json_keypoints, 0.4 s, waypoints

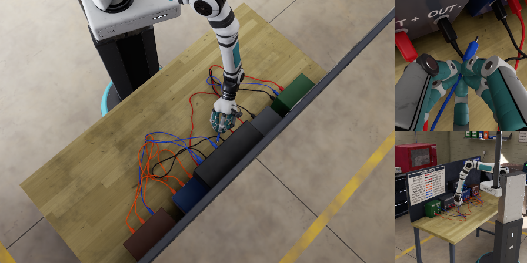R 550 251 56, 60 -41 -68, -71 -66 -23, 7, tips 0 -12 145, 11 -4 144, 7 9 145, -7 10 145, -11 -4 145. Base. Camera 894 -44 1351, -27 15 -95, 37 93 4
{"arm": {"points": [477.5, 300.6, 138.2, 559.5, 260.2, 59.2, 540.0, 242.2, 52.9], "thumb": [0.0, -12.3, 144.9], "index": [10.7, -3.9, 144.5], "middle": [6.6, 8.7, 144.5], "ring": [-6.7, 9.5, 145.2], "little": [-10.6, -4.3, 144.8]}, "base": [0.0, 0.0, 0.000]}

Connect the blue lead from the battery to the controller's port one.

{"arm": {"points": [473.8, 299.0, 150.5, 553.7, 256.3, 71.0, 537.4, 241.5, 65.8], "thumb": [0.0, -13.9, 146.8], "index": [13.3, -4.1, 146.1], "middle": [8.0, 11.4, 146.2], "ring": [-8.0, 11.4, 146.6], "little": [-13.3, -4.4, 146.6]}, "base": [0.1, 0.1, 0.000]}
